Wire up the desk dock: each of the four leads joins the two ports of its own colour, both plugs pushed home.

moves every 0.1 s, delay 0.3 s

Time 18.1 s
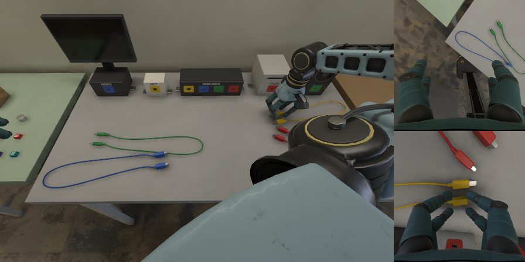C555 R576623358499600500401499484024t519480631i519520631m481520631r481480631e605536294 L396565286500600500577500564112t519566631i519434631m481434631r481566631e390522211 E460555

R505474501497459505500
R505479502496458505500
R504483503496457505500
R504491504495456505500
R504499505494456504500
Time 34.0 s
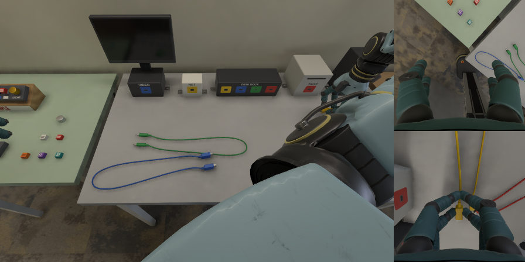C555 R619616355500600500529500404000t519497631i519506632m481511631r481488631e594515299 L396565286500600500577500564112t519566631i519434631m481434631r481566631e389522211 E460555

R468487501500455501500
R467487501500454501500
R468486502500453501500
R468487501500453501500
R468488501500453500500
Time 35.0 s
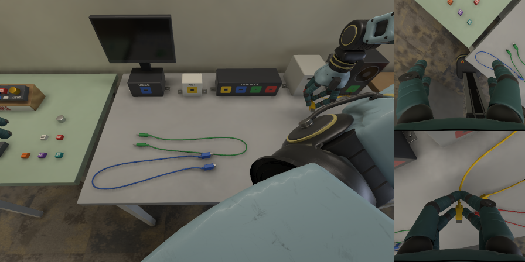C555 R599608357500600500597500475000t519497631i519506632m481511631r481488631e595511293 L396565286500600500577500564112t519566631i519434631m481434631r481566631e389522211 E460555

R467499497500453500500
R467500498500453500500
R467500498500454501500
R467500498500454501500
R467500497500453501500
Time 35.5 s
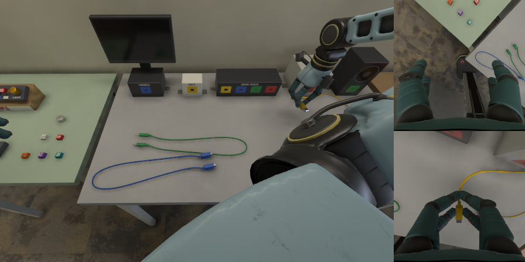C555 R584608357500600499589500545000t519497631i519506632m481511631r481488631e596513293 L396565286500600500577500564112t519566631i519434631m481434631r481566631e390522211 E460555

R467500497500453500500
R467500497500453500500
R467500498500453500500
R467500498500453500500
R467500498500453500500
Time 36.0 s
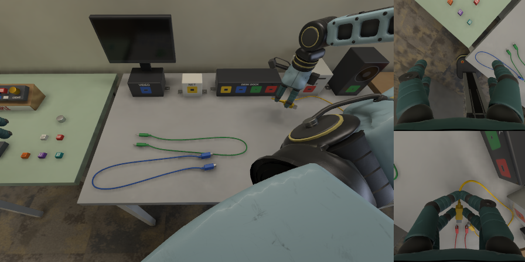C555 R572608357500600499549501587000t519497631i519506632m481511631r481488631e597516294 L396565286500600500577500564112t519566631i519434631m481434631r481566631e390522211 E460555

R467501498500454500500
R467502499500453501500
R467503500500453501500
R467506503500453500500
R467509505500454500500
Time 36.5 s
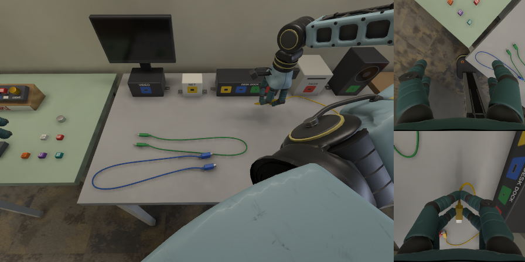C555 R558609356501600499480501598000t519497631i519506632m481511631r481488631e598522301 L396565286500600500577500564112t519566631i519434631m481434631r481566631e390522211 E460555

R467511507500454500500
R467512508500453500500
R467513509501453500500
R467513509501454500500
R469512509501456500500
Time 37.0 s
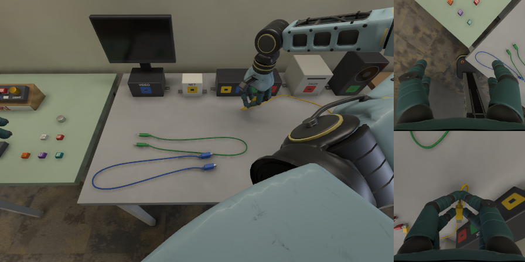C555 R546611358501600499429502570000t519497631i519506632m481511631r481488631e596529308 L396565286500600500577500564112t519566631i519434631m481434631r481566631e390521211 E460555

R472511507501460500500
R479508505501470500500
R485505503500480501500
R492503501500489501500
hold
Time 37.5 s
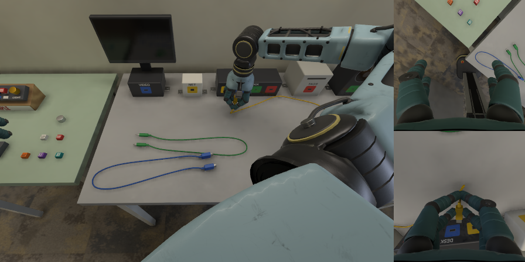C555 R533617362502600501401502515000t519497631i519506632m481511631r481488631e592543317 L396565286500600500577500564112t519566631i519434631m481434631r481566631e390521210 E460555

R499500499501498500500
hold
hold
hold
R500499503
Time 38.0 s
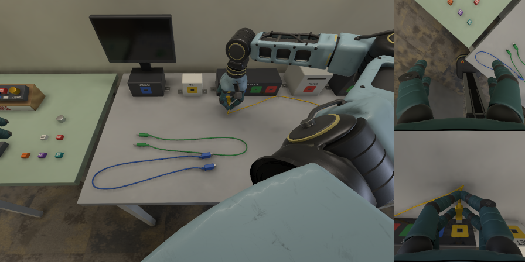C555 R530618363501600501400501497000t519497631i519506632m481511631r481488631e591548319 L396565286500600500577500564112t519566631i519434631m481434631r481566631e390521210 E460555

R499499508
R498499513
R497500514501500499500
R498500513
R499499510
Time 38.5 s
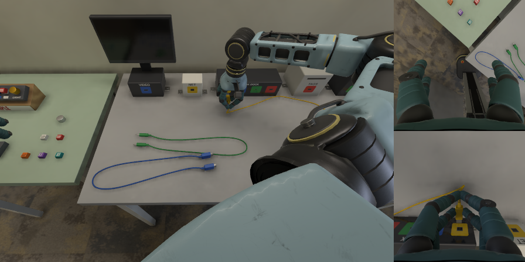C555 R529618366501600501400501497000t519497631i519506632m481511631r481488631e590550320 L396565286500600500577500564112t519566631i519434631m481434631r481566631e390521211 E460555

R500499507
R500499506
R500499505
R500499505
R500499506
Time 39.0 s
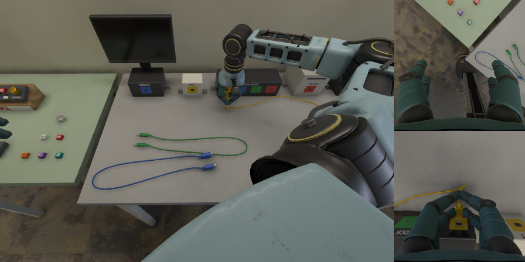C555 R529618370502600502400502497000t519497631i519506632m481511631r481488631e588554322 L396565286500600500577500564112t519566631i519434631m481434631r481566631e390521210 E460555

R500499508
R500499509
R500499510
R500499512
R500499513
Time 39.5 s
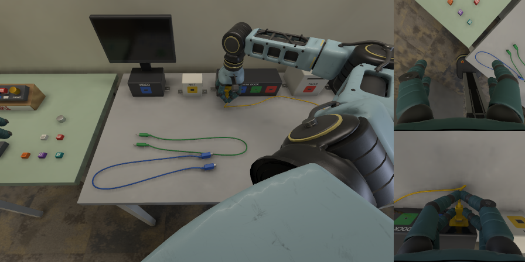C555 R529618373502600502400502497000t519497631i519506632m481511631r481488631e586556323 L396565286500600500577500564112t519566631i519434631m481434631r481566631e390522211 E460555

R500500511
Rm500452451
hold
hold
R500499504
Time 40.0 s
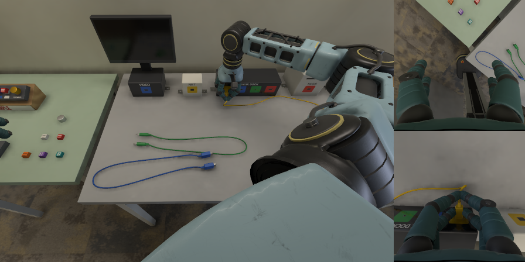C555 R529618376502600501400502497000t519497631i519506632m481511631r481488631e584558326 L396565287500600500577500564112t519566631i519434631m481434631r481566631e390522212 E460555

R500499501
R500499498
R500499497
R500499497
R500499497
hold
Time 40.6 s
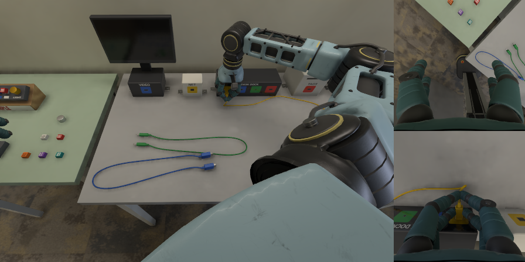C555 R529618374502600502400502497000t519497631i519506632m481511631r481488631e585557324 L396565286500600500577500564112t519566631i519434631m481434631r481566631e390522211 E460555

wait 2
R500499499t500532473i500454451m500454457r500547457
Rt500515488i500471477m500470480r500531480
Rt500492499i500501496m500497497r500504497
R500499499t500484501i500514499m500509500r500493500
Rt500483501i500517500m500509500r500492500
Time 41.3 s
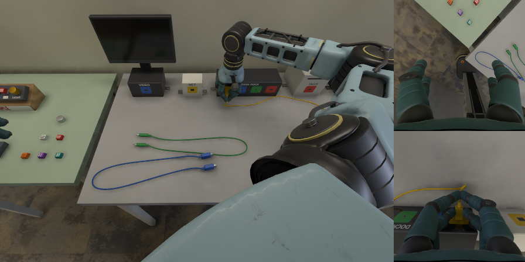C555 R529618374502600502400502497000t519497630i519506632m481511631r481488631e586556323 L396565286500600500577500564112t519566631i519434631m481434631r481566631e390521210 E460555

R500497498t500489501i500514501m500509500r500492500
R500488491t500497501i500506501m500504501r500496501
R501477483500502500500i500501500m500500501r500499500
R504472474500506501500t500501500i500499500m500499500r500501500
R508472469500511501500i500499500
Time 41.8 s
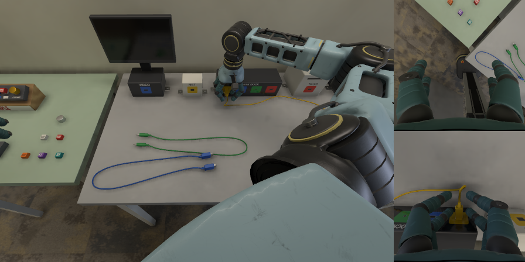C555 R529618373502600502400502497026t519479631i519521631m481521631r481479631e586556323 L396565286500600500577500564112t519566631i519434631m481434631r481566631e390521210 E460555

R515478471499520501500
R521485476499529502500
R527492483500537503500
R531495489500542503500
R533497492500545503500
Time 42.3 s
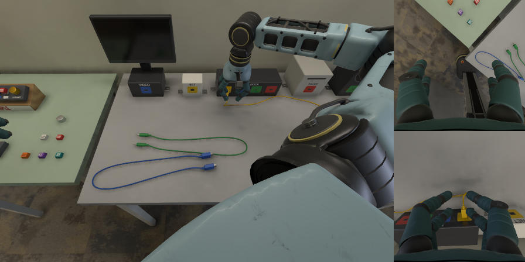C555 R533608364501600502401501516024t519480631i519520631m481520631r481479631e593542317 L396565286500600500577500564112t519566631i519434631m481434631r481566631e390521211 E460555

R533497493501546503500
R533497494502547502500
R533497494502547502500
R533497494502546502500
R533498494502546502500
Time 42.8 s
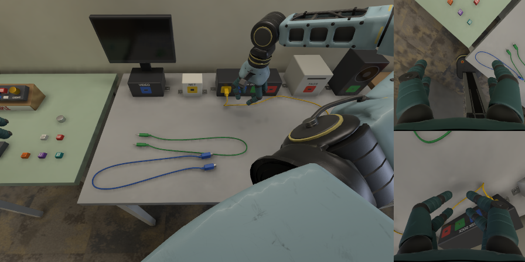C555 R545607360499600504428497569024t519480631i519520631m481520631r481479631e597528306 L396565286500600500577500564112t519566631i519434631m481434631r481566631e390522211 E460555

R532498494503546501500
R532498494503546501500
R532498494503546500500
R532498494503546500500
R532498494503547499500
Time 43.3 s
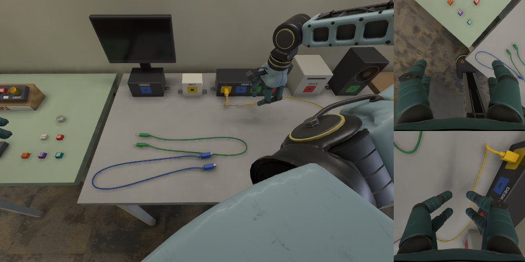C555 R558607359500600508484493598024t519480631i519520631m481520631r481479631e598519297 L396565286500600500577500564112t519566631i519434631m481434631r481566631e390522211 E460555

R532499494503547499500
R533500494503546499500
R533501494503546498500
R532503494502546498500
R532504494502547498500
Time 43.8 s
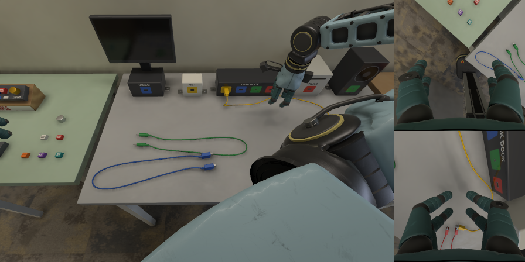C555 R570606357505599510541489591024t519480631i519520631m481520631r481479631e597514293 L396565286500600500577500564112t519566631i519434631m481434631r481566631e390522211 E460555

R532504494502547497500
R532504494502546497500
R532504495502546497500
R532504495501546497500
R532504495501546497500
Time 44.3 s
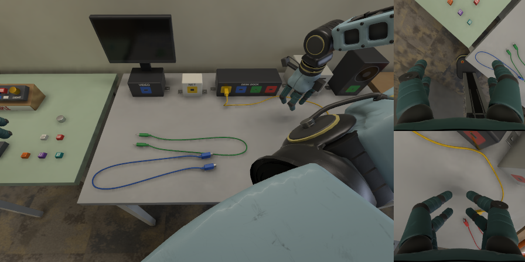C555 R583608355513599506587486547024t519480631i519520631m481520631r481479631e595510291 L396565286500600500577500564112t519566631i519434631m481434631r481566631e390522211 E460555

R533504495500546496500
R533504495500546496500
R533504495499547496500
R533504495499546497500
R532504495499546497500
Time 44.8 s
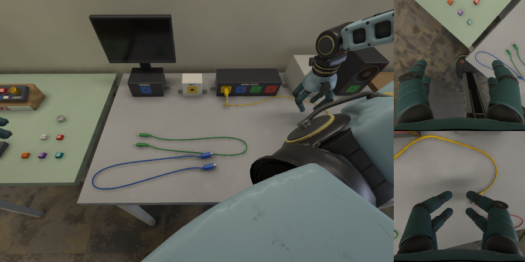C555 R596610353518598497597482486024t519480631i519520631m481520631r481479631e593509294 L396565286500600500577500564112t519566631i519434631m481434631r481566631e390522211 E460555

R531504495499543497500
R527503495499539497500
R521502496499530498500
R514501497499520498500
hold
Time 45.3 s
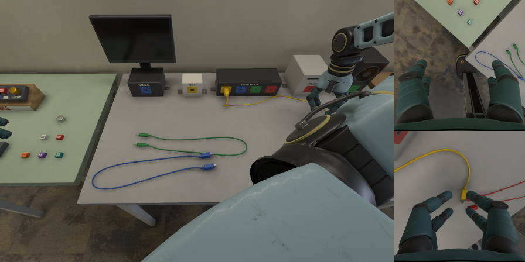C555 R610612351515597483566477428024t519480631i519520631m481520631r481479631e592513300 L396565286500600500577500564112t519566631i519434631m481434631r481566631e389522211 E460555

R503500498
hold
hold
hold
R500506500498498499500t500505500i500496500m500496500r500505500
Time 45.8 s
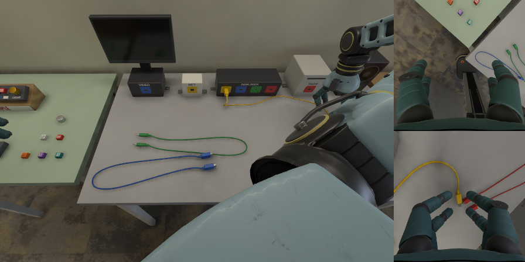C555 R614613351513597479552475418024t519480631i519520631m481520631r481479631e593514301 L396565286500600500577500564112t519566631i519434631m481434631r481566631e389522211 E460555

R499513502496495497500
R499519503494493496500i500496500m500496500r500505500
R499522503493492495500t500503499i500495499m500495499r500506499
R499522502t500512495i500481492m500481492r500519492
R500520500t500504499i500495498m500494498r500506498
R501517498t500509497i500487495m500487495r500513495
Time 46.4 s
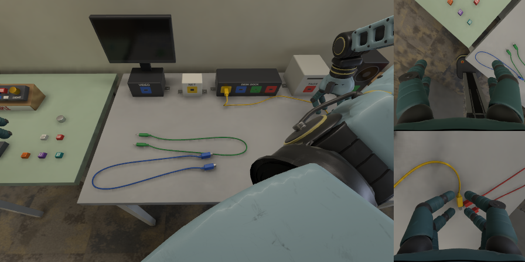C555 R614617352517595476555470422015t519485631i519516631m481516631r481484631e592517305 L396565286500600500577500564112t519566631i519434631m481434631r481566631e389522211 E460555

R502513496500499500500t500494503i500508504m500507504r500492504
R503508494
R504503493
R505502492m500506502r500496501
R506502492m500506502
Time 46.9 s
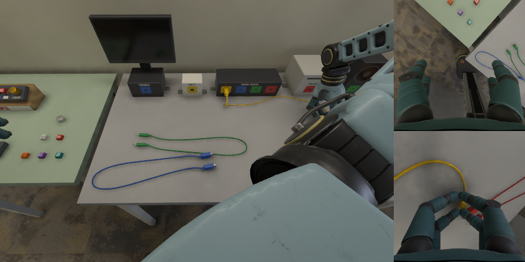C555 R614624352520594473557466425002t519490630i519508629m481509629r481492629e592522309 L396565286500600500577500564112t519566631i519434631m481434631r481566631e389522211 E460555

R506503491502500501500m500505502
R505502492505500503500i500501500m500504501
R505501492510500507500
R505501492513500510500
R505501492516500512500m500499500
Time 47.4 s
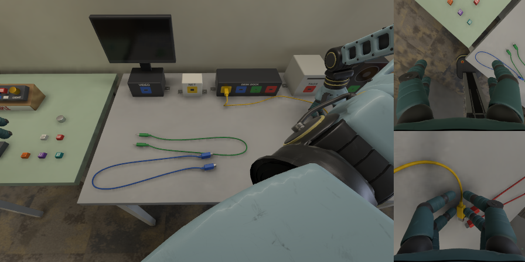C555 R616625349519595474558468425012t519486631i519514631m481517632r481486631e593522308 L396565286500600500577500564112t519566631i519434631m481434631r481566631e389522211 E460555

R505501492517500512500m500497499
R505501493515500511500
R504500493512500509500
R503500495
hold
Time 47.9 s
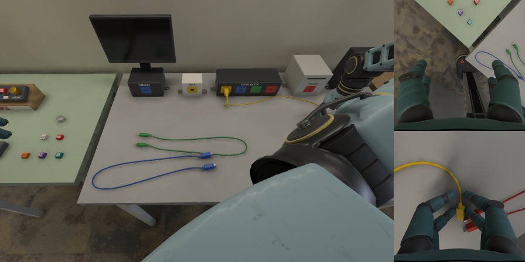C555 R618626347505600494561492421012t519486631i519515631m481516631r481486631e597518298 L396565286500600500577500564112t519566631i519434631m481434631r481566631e389522211 E460555

hold
hold
Rm500498500
hold
Rt500505500i500495500m500499500r500501500
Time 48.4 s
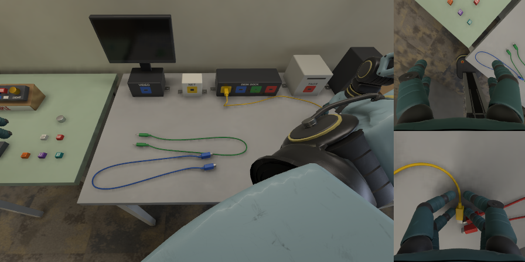C555 R618626346500600500561500421012t519486631i519515631m481516631r481485631e599519294 L396565286500600500577500564112t519566631i519434631m481434631r481566631e389522211 E460555

R500501499
R500502499t500505500i500495500m500500499
Rt500505500i500495500
Rt500505500i500495500
Rt500505500i500495500
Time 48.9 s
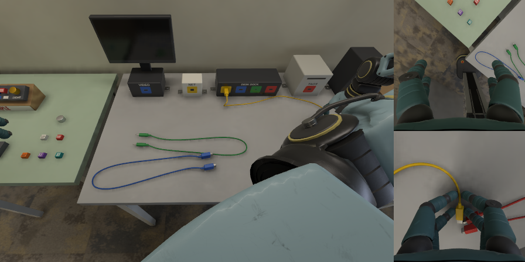C555 R618627346500600500561500421005t519490631i519511631m481515631r481485631e599519294 L396565286500600500577500564112t519566631i519434631m481434631r481566631e389522211 E460555

Rt500506500i500494500m500500501
Rt500506499i500493499m500501500
Ri500492499
Rt500518490i500475486m500477490r500524489
Rt500531477i500458464m500458472r500542470
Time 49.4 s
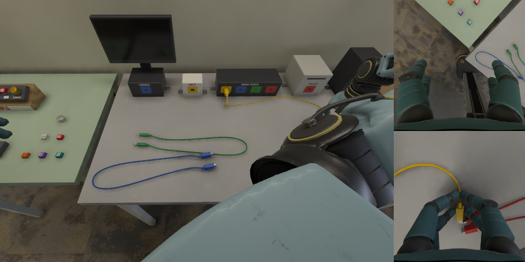C555 R619626346501600501561500421000t519494633i519508633m481516631r481486631e599519294 L396565286500600500577500564112t519566631i519434631m481434631r481566631e390522211 E460555

R500499499t499540465i500450443m500451454r500549452
R500492499t499538467i500451444
R499483499i500452445
R499475499
R500472498
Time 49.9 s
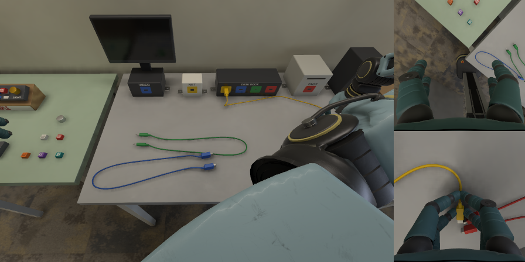C555 R618626346501600500561500421000t519497631i519506632m481513630r481489631e599519294 L396565286500600500577500564112t519566631i519434631m481434631r481566631e389522211 E460555

R500474498
R500481499
hold
hold
hold
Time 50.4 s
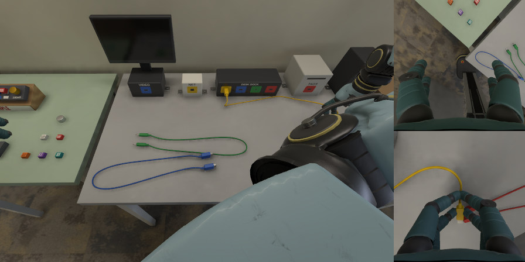C555 R618617346500600500561500421000t519497631i519506632m481513630r481489631e598514291 L396565286500600500577500564112t519566631i519434631m481434631r481566631e389522211 E460555

hold
hold
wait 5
R485495501500486501500
R470491503500472501500
R458487505501461501500
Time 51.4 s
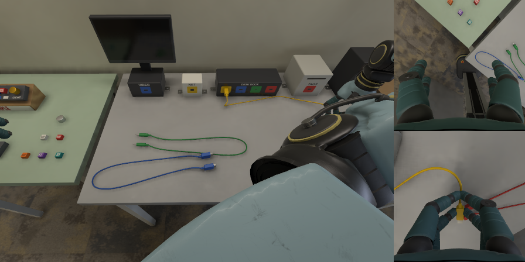C555 R618616346500600500561500421000t519497631i519506632m481513630r481489631e597513289 L396565286500600500577500564112t519566631i519434631m481434631r481566631e389522211 E460555

R454486505501457500500
R453486505501455501500
R453486506500455501500
R452487506500454501500
R452488506500454501500
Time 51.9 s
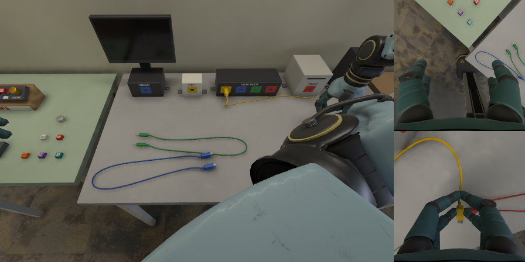C555 R607613348500600500585501447000t519497631i519506632m481513630r481489631e597511287 L396565286500600500577500564112t519566631i519434631m481434631r481566631e389522211 E460555

R452491505500455501500
R452494504500455501500
R452497503500455501500
R452499503499455501500
R452500503499455501500
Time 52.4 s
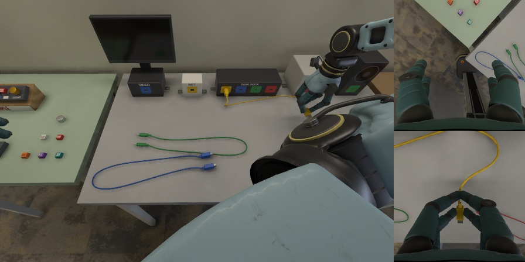C555 R588608351499600500600501508000t519497631i519506632m481513630r481489631e597511287 L396565286500600500577500564112t519566631i519434631m481434631r481566631e389522211 E460555

R453500503499455501500
R452500503500455501500
R452500502500455501500
R452500502500455501500
R452500502499455501500
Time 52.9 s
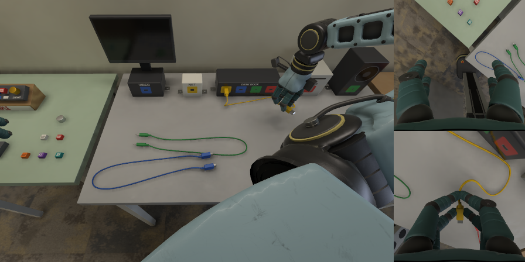C555 R569608352499600498576502565000t519497631i519506632m481513630r481489631e597515293 L396565286500600500577500564112t519566631i519434631m481434631r481566631e390522211 E460555

R452500503499454501500
R452500503499454501500t500536469
R452500503500455500500
R452500503500455500500
R452501503500455500500
